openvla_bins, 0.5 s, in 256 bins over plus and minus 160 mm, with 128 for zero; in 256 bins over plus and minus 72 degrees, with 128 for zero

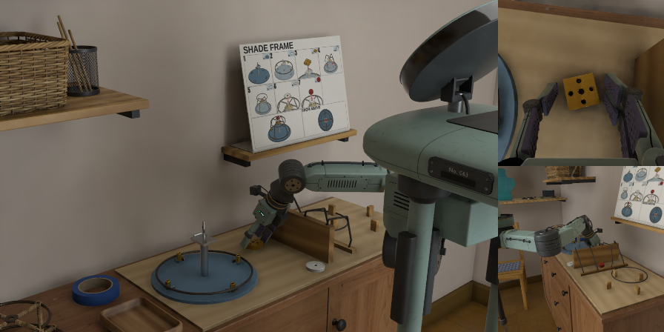R 14 203 1811, -40 72 57, 65 -22 73, 64. Camera 761, 1 -96 -29

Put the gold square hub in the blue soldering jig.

128 128 128 128 128 127 39
